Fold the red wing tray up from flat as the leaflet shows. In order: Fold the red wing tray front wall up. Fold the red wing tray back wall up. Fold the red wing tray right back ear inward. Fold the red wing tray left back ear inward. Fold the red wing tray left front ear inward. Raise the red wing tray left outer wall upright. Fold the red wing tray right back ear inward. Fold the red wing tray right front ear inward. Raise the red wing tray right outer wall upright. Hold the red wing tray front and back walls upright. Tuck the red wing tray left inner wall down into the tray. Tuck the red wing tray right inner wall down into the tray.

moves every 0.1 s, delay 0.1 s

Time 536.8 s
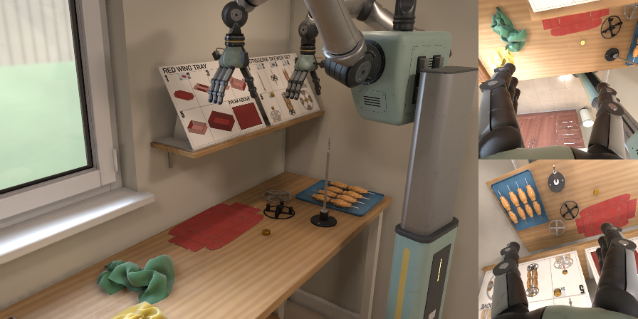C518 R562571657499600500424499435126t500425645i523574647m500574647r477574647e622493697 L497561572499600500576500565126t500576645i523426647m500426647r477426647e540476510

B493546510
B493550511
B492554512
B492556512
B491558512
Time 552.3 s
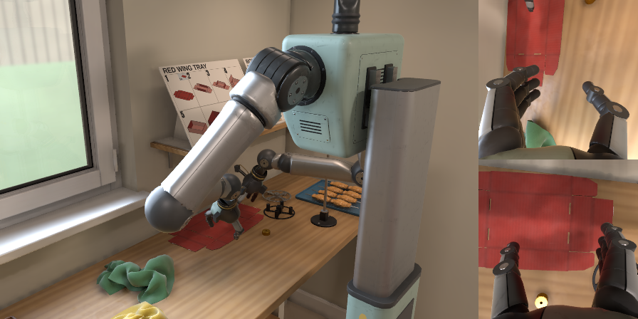C518 R501676635458586528547494588126t500425645i523574647m500574647r477574647e605622572 L490666567495582556578539451068t500549645i523464647m500464647r477464647e469598448

L503507511496501494500t500490500i500503500
L502502504t500490500
L502500499500501499500t500497499i500503499m500503499r500503499
R501499500 Li500501500m500501500r500501500
Lt500498500
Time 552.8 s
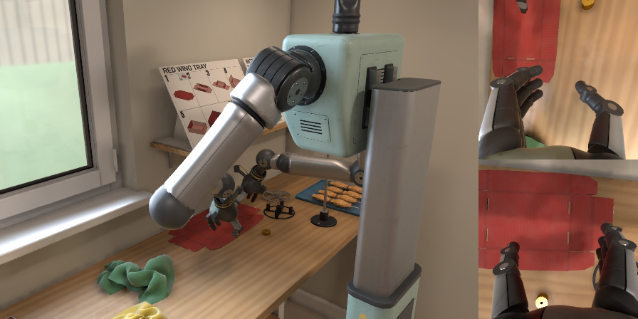C518 R501676635459587528548494588126t500425645i523574647m500574647r477574647e604622573 L491669571502585553580530448053t500538645i523468647m500467647r477467647e468601457

Lt500495500i500502500m500502500r500502500
Lt500500501i500499500m500501500r500501500
Rt500499500i500501500m500501500r500501500 Lt500498500m500500499r500500499
Rt500494497i500507497m500507497r500507497 L501499500t500494499i500502499m500502499r500502499
Rt500484490i500516491m500516491r500516491 Lt500487497i500506499m500506499r500506499
Rt500477483i500523486m500523486r500523486 Lt500482496i500509499m500509499r500509499
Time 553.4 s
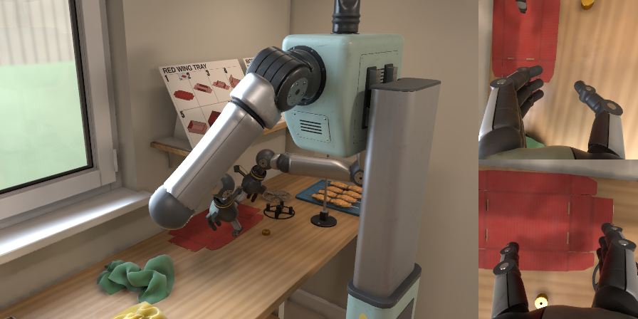C518 R501676635459587528548494588126t500423645i523575646m500575646r477575646e604622573 L491669571502585553580530448049t500535645i523468647m500468646r477468646e468601457

Rt500477482i500522485m500522485r500522485 Lt500484496i500507499m500507499r500507499
Rt500484486i500515488m500516488r500516488 Lt500490497
Ri500508493m500508493r500508493 Lt500495499
hold
Rm500501499r500501499
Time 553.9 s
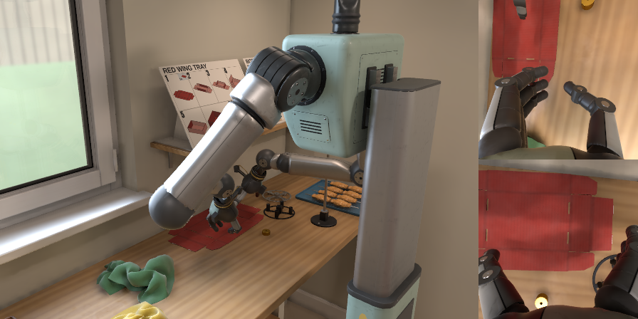C518 R501677635459587528548494588126t500400627i523600630m500601630r477601630e604622573 L491669571502585553580530448024t500518641i523476645m500476645r477476645e468601457

R499502501 Lt500512504i500497502m500496502r500496502
R495515506 Lt500516504i500493502m500493502r500493502
R490527511e487498514 Lt500516503i500492501m500491501r500491501
R487532513i500501499e483498517
R488531513e481497515
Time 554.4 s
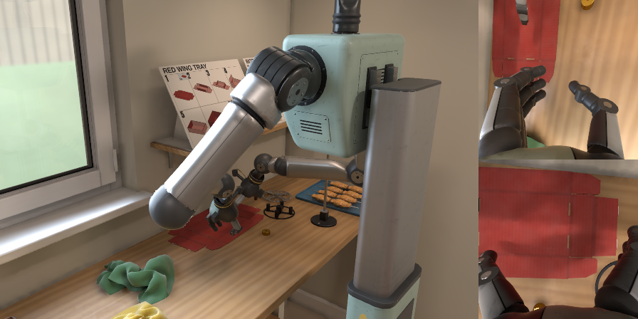C518 R499683638459587528548494588126t500398625i523601629m500602629r477602629e601622576 L491669571502585553580530448040t500529644i523471647m500471647r477471647e468601457

R491525509 Lm500499500
R494516506 Li500499500
R498507503
hold
hold
